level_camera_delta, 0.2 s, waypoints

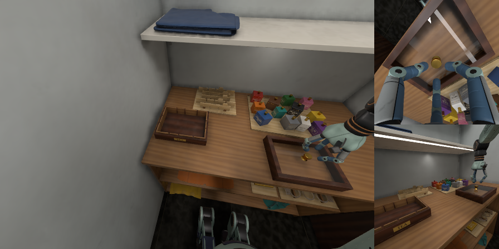R 513 455 227, 0 100 0, -12 0 99, 39, tips 0 -28 147, 24 14 146, -23 14 147. Base. Camera 565, 0 78 62, 100 0 0

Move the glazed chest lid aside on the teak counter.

R500504499500516500500t500499500i500500501m500500500 B500500500
